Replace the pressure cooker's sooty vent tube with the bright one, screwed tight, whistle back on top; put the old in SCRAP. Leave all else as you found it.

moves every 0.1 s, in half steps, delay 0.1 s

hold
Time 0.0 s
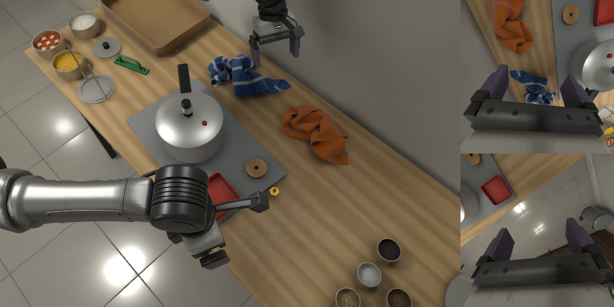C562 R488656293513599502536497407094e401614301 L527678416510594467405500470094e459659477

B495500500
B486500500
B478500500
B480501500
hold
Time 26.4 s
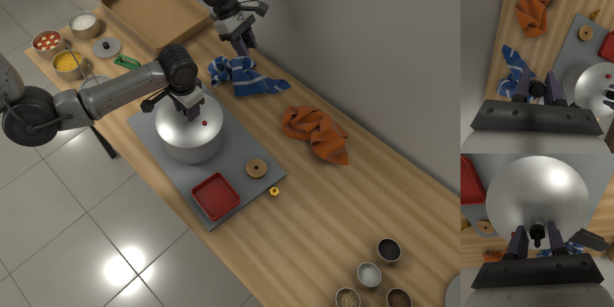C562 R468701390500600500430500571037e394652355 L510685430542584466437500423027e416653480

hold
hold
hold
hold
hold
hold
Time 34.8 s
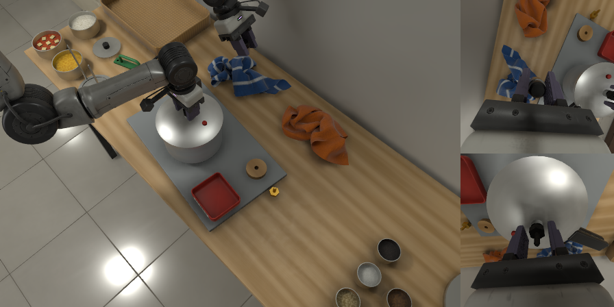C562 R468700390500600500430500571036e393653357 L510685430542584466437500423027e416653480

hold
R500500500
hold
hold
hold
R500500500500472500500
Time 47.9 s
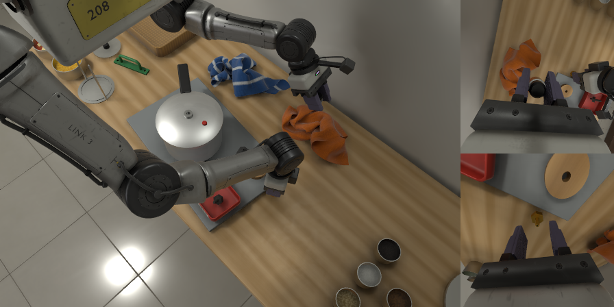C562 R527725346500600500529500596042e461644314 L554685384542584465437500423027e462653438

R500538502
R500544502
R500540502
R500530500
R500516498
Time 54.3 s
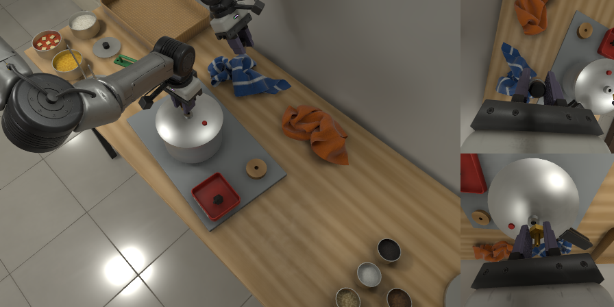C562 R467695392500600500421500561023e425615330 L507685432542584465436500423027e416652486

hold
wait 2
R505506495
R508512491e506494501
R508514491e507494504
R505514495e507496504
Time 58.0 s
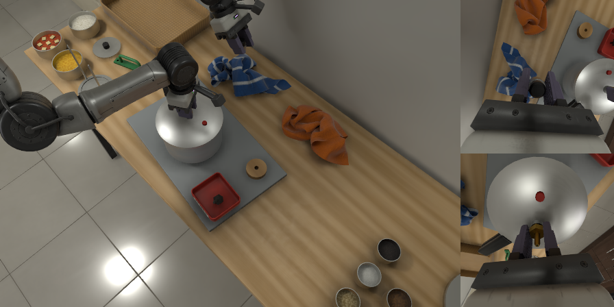C562 R468700390500600500455500411023e399646348 L507685432542584465436500423027e415652486

R500500502500608500500e500500498
R500500502500608500500e500500500
R500500502500608500500e497502504
R500500502500608500500e500500502
R500500502500608500500e499502504
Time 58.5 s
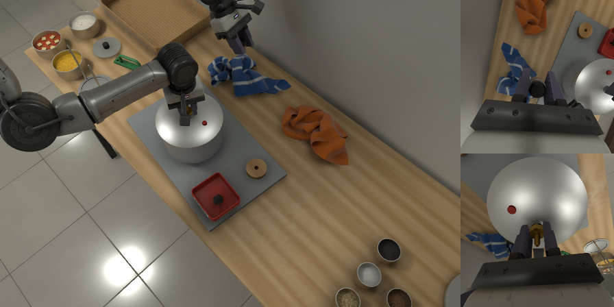C562 R468700390500600500401500489023e398646348 L507685432542584465436500423027e415652486

R502500502500608500500
R502500502500606500500
R502500502500592500500
R502500502500570500514e486516532
R502500502500540500500
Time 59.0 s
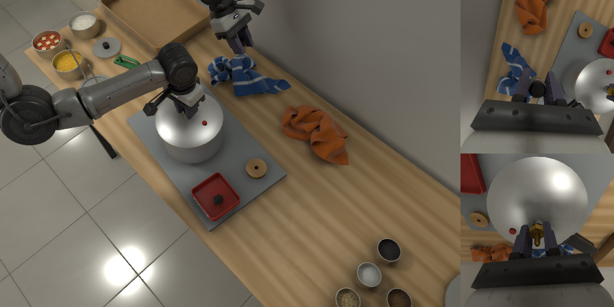C562 R468700390500600500427500568023e394651356 L507685432542584465436500423027e415652486

hold
R502500502500502500500
hold
hold
hold
hold
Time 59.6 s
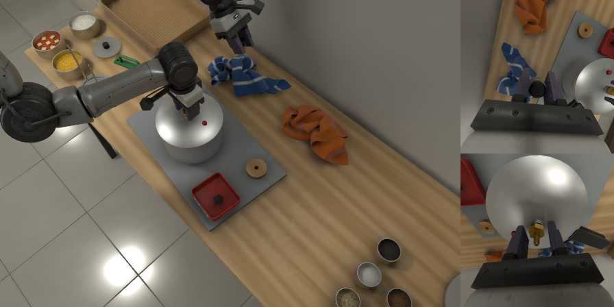C562 R468700391500600500431500573037e394652357 L507685432542584465436500423027e415652486

hold
hold
R500500498
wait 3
R500500500500472500500
R500500500500442500500
R500500498500416500500
R502500500500398500500
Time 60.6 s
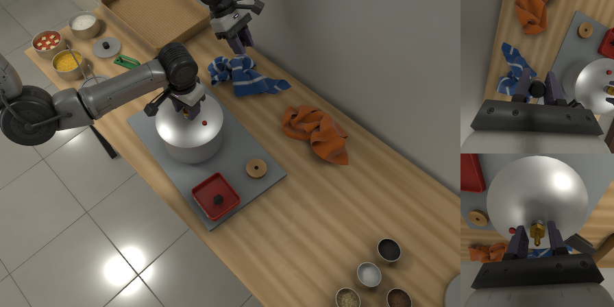C562 R468700390500600500414500551037e395650354 L507685432542584465436500423027e415652486

R502500500500388500500
R500500500500388500500
R498500500500388500500
R500500500500388500500
R500500500500388500500
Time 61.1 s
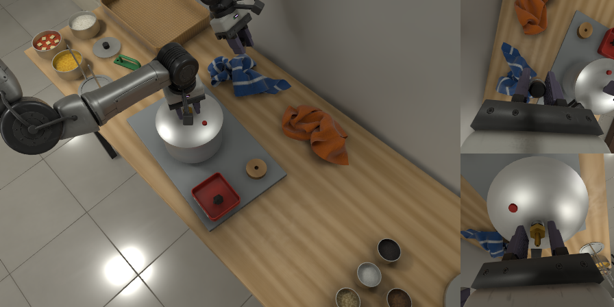C562 R468700390500600499411500454037e403641342 L507685432542584465436500423027e415652486

R500500500500388500500
R500500500500388500500
R502500500500388502500
R500500500500388502500e543454480
R500500500502386500500
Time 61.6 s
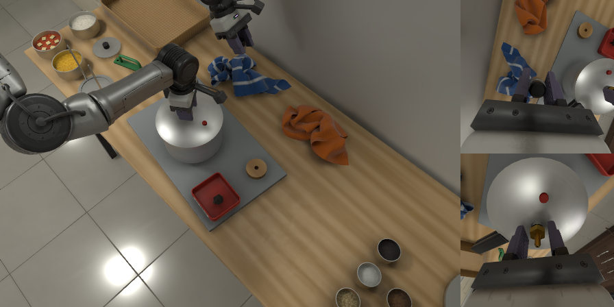C562 R468700390500600500504500400037e415628334 L507685432542584465436500423027e415652486

R500500500502388500500
R500500500500388500500
R502500500500388500500
R500498500500386500500
R500500500500388500500
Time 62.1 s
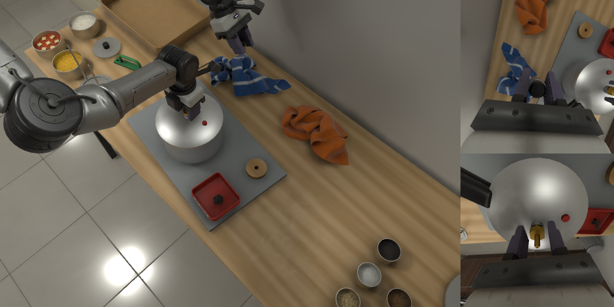C562 R468700390500600500588500453037e424617332 L507685432542584465436500423027e415652486

R500500500500388500500
R500500500500388500500
R500500500500388500500
R500500500500388502500
R500500500500386500500e519478508
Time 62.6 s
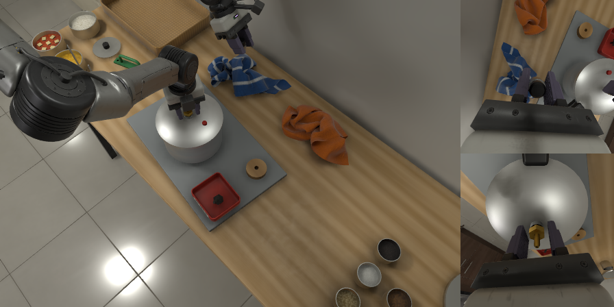C562 R468701390500600500591500542037e431609333 L507685432542584465436500423027e415652486

R500500498500386500500e506494503
R498500500500388500500e504498503
R502500500500388500500e502502502
R502500500500388500500e504498503
R500502500498388500500e502500502
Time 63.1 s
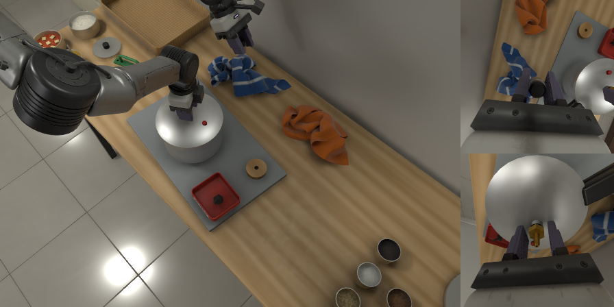C562 R468701390500600500500500600037e434606334 L507685432542584465436500423027e415652486

R500500500498390500500
R500500500500406500500
R502498498500426500500
R500500500500458500500
hold
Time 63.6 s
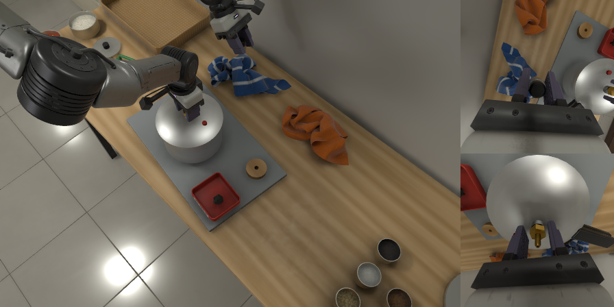C562 R468701390500600500433501574037e437602336 L507685432542584465436500423027e415652486

hold
R500500500500500500463
hold
hold
hold
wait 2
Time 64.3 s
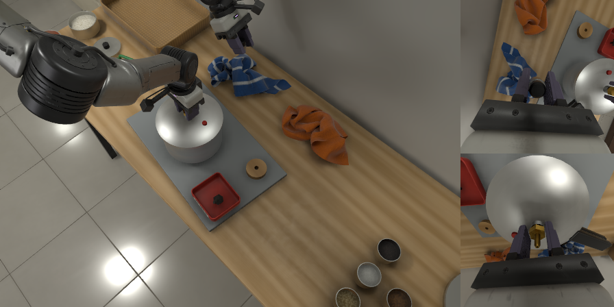C562 R468701390500600500431500573024e438602336 L507685432542584465436500423027e415652486

hold
hold
R500500500500528500500
R500500500500558500500
R500500500500586500500
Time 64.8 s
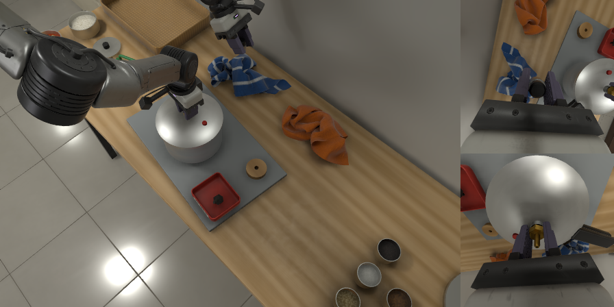C562 R468701390500600500447500585023e436604335 L507685432542584465436500423027e415652486

R500500500500602500500
R500500500500610500500
R500500500500612500500
R500500500500614500500
R500500500500614500500
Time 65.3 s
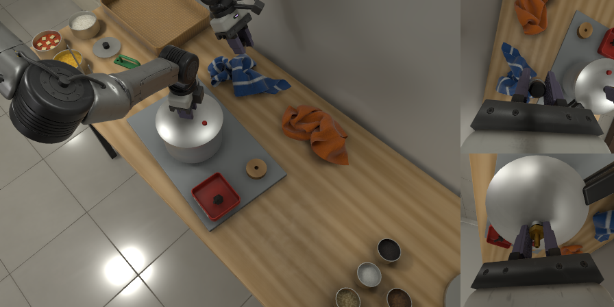C562 R468701390500600500542500591023e428613332 L507685432542584465436500423027e415652486

R500500502500612500500
R500500502500612500500
R502500502500612498500
R502500502500612498500
R502500502500612500500e459548510
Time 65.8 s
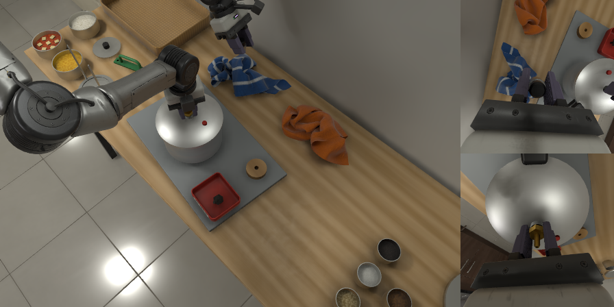C562 R468701390500600500598500521023e421622333 L507685432542584465436500423027e415652486

R502500502500614498500
R502500502500614498500
R502500502500612498500
R504500503500612498500
R504500503500612498500
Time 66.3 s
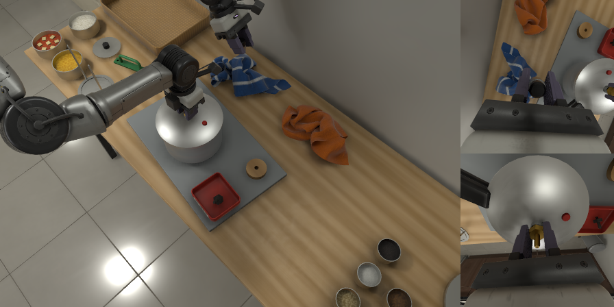C562 R468701390500600500560500420023e409636338 L507685432542584465436500423027e416653486

R504500503500612498500
R504500501500612498500
R504500501500614498500
R504500501500612500500
R504500501500612500500e479522533
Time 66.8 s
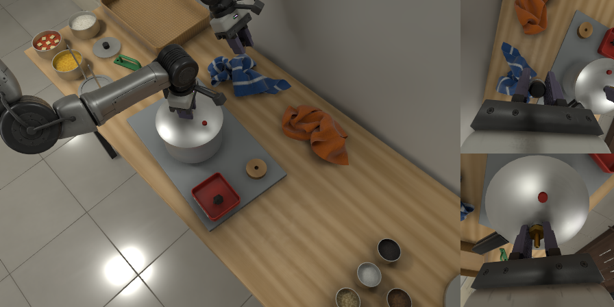C562 R468701390500600500462500408023e400646347 L507685432542584465436500423027e416653486

R504500501498612498500e491508513
R502500500498612500500e499502504
R502500500500612500500e502500500
R502500498500612500500e502498498
R502500498500614500500e496504507
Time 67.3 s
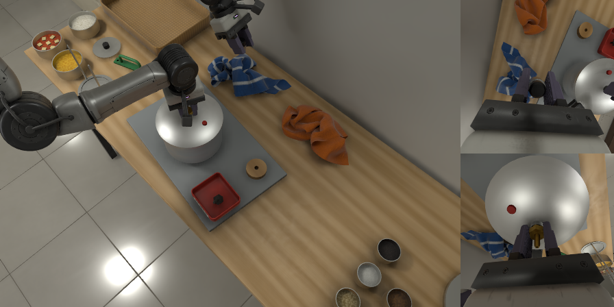C562 R468701390500600500401500485023e398647348 L507685432542584465436500423027e415652486

R502500498500614500500
R502500500500610500500
R502500500500594500500
R500500500500572500514
R500500500500542500500
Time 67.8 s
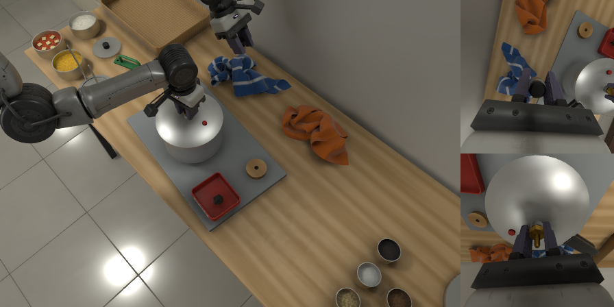C562 R468701390500600500423500564023e394651356 L507685432542584465436500423027e415652486

hold
hold
hold
hold
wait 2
R500500500500472500500
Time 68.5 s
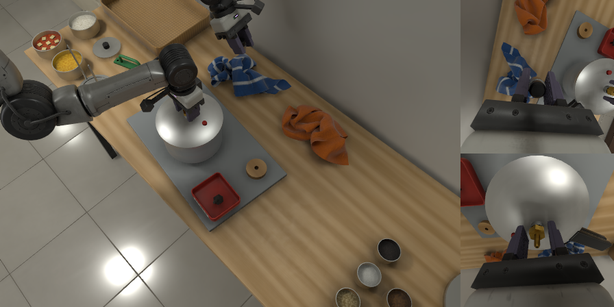C562 R468701390500600500431500573037e393653359 L507685432542584465436500423027e415652486

R502500500500442500500
R502500498500416500500
R500500498500398500500
R498500498500388500500
R500498500500388500500
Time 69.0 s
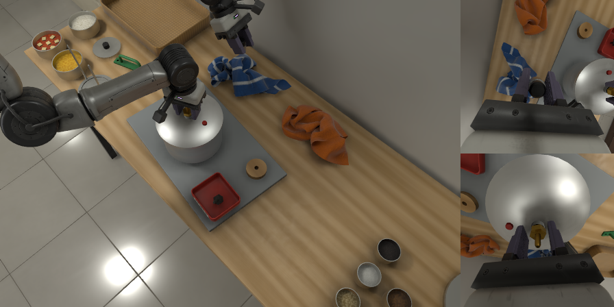C562 R468701390500600500401500514037e398647349 L507685432542584465436500423027e415652486

R500500500500388500500
R500500500500388500500
R500500500500388500500
R500498500500388500500e540456465
R500500500500388500500
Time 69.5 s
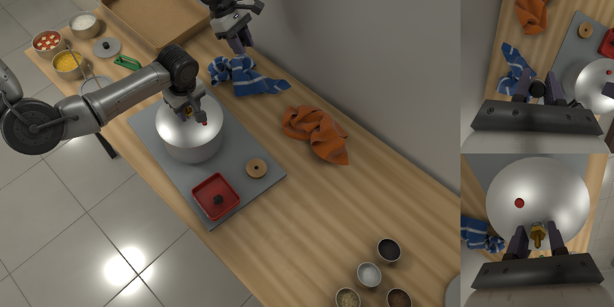C562 R468701390501600500429500429037e406639340 L507685432542584465436500423027e415652486

R500500500500386500500
R500500502500388502500
R502498500500388502500
R502498500502388500500
R500500500502388500500
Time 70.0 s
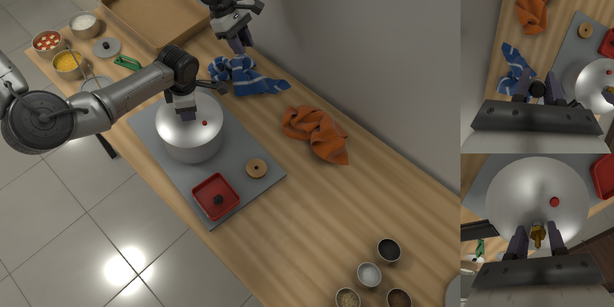C562 R468701390500600500535500406037e418625333 L507685432542584465436500423027e415652486

R498500500500388500500
R500500500500386500500
R502498500500386500500
R502500500500388500500
R500500500500388500500
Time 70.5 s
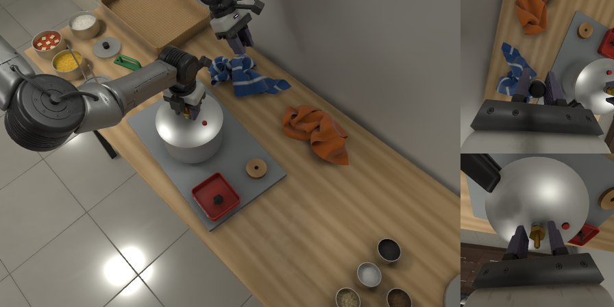C562 R468701390500600500598500482037e427615332 L507685432542584465436500423027e415652486

R500500500500388500500
R500498500500388500500
R500500500500388502500e527470509
R500500500500388502500e517480507
R500500500500388500500e504496501
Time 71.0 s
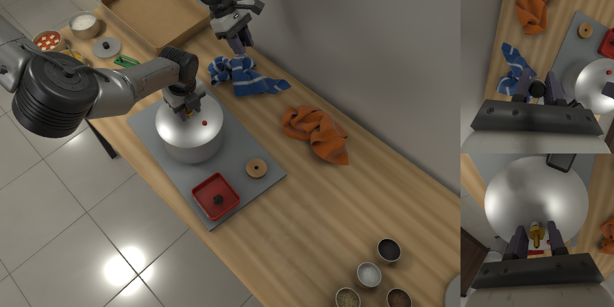C562 R468701390500600500566500575037e434607334 L507685432542584465436500423027e415652486

R500500500500386500500e494506497
R500500500500386500500e500500500
R500500500500388500500e500500500
R502500500500390500500e507492504
R500500500500406500500
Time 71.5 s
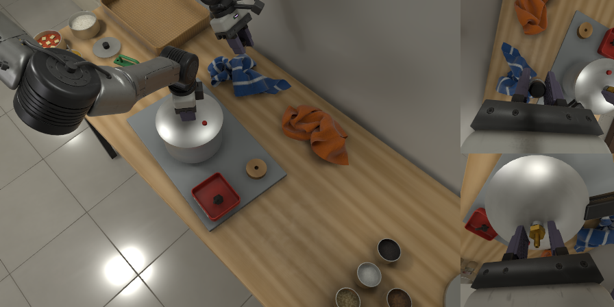C562 R468701390500600500470500595037e434606334 L507685432542584465436500423027e416653486

R502498500500426500500
R500500500500458500500
hold
hold
R500500500500500500463
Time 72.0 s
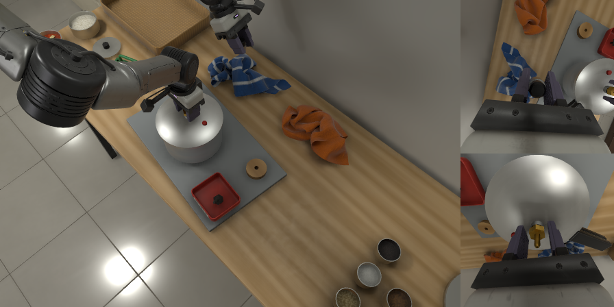C562 R468701390500600500431500573037e437603335 L507685432542584465436500423027e415652486

hold
hold
hold
hold
hold
hold
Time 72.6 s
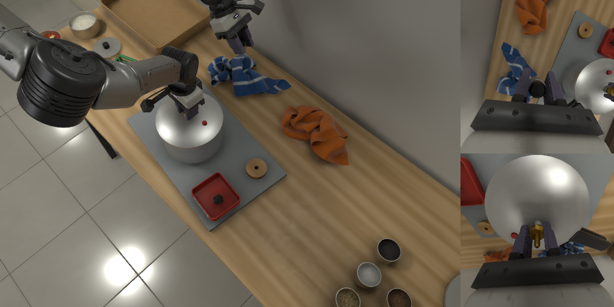C562 R468701390500600500431500572023e437603335 L507685432542584465436500423027e415652486

hold
R500500500500528500500
R500500500500558500500
R500500500500586500500
R500500500500602500500
R500500500500610500500
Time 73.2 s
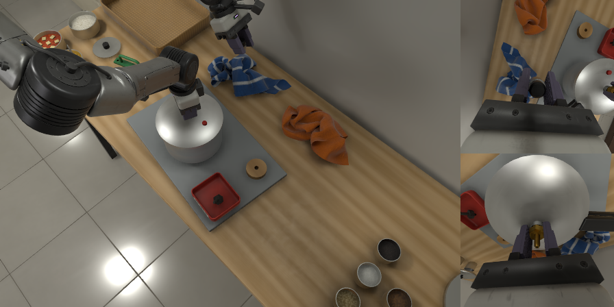C562 R468701390500600500481500598023e432609333 L507685432542584465436500423027e415652486

R500500500500612500500
R500500500500614500500
R500500502500614500500
R500500502500612500500
R500500502500612500500
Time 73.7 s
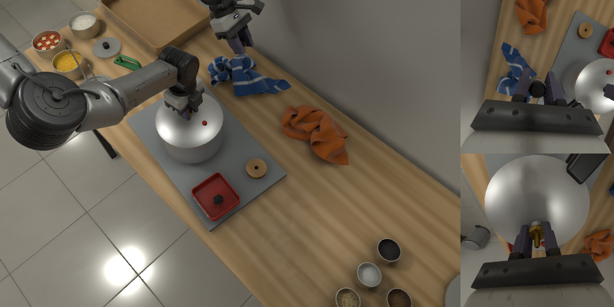C562 R468701390500600500568500574023e425617332 L507685432542584465436500423027e415652486

R500500502500612500500
R502500502500612500500
R502500502500614500500
R502500502500614500500e460546517
R502500502500612498500
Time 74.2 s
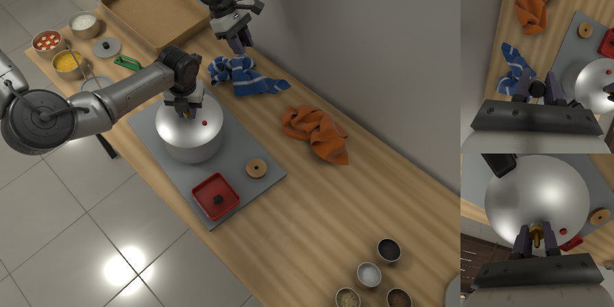C562 R468701390500600500598500479023e416628334 L507685432542584465436500423027e415652486

R502500502500612498500
R504500503500612500500
R504500503500612498500
R504500503500612498500
R504500503500614498500
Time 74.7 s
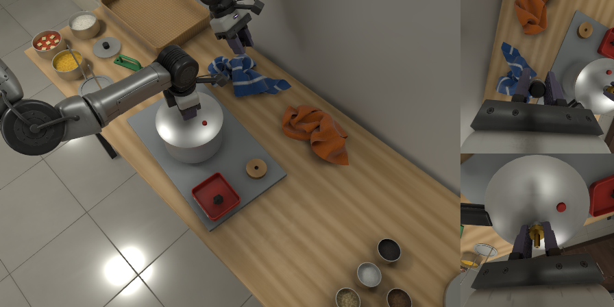C562 R468701390500600500533500406023e406639340 L507685432542584465436500423027e415653486

R504500501500614498500
R504500501500612498500e473528535
R504500501500612498500e483518525
R504500501500612500500e494508511
R504500499500612500500e502500500
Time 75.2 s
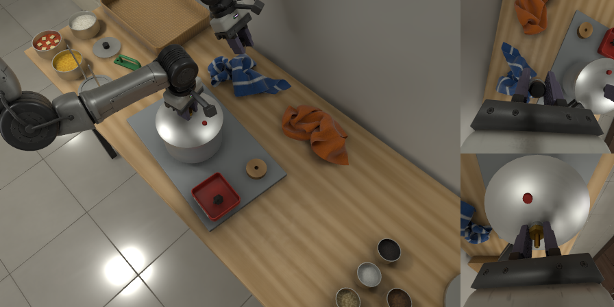C562 R468701390500600500428500431023e398647349 L507686432542584465436500423027e415652486

R502500498500612498500e500500500
R502500498498614500500e500500502
R502500498498614500500e502500500
R502500498500612500500e493510513
R502500498500610500500
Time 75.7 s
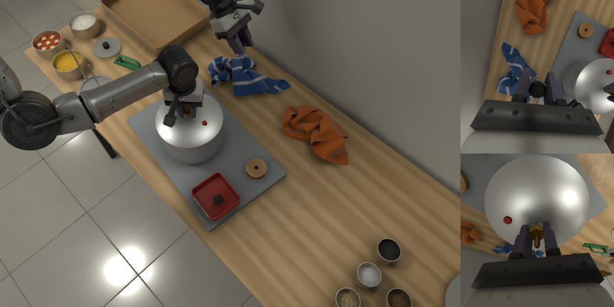C562 R468701390500600500404500527023e398648350 L507685432542584465436500423027e415653486

R502500498498594500500
R500500498500572500514
R500500500500542500500
hold
hold
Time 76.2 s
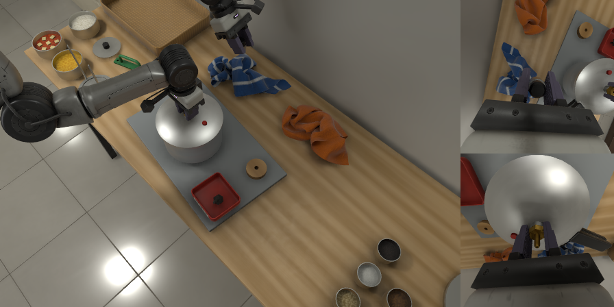C562 R468702390500600500432500573033e393652357 L507685432542584465436500423027e416653486

R500500500
hold
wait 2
R500500500500472500500
R500500500500442500500
R500500498500416500500
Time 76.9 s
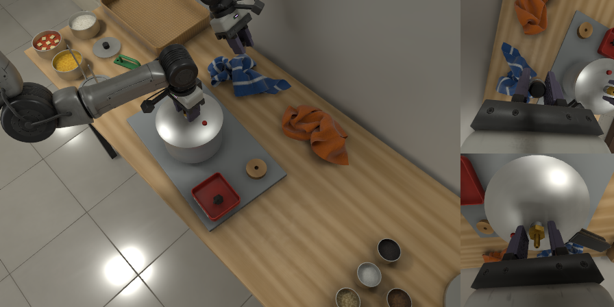C562 R468702390500600500422500563037e395651355 L507685432542584465436500423027e415653486

R500500500500398500500
R502498500500390500500
R500498500500388500500
R500500500500388500500
R500500500500388500500e538458461
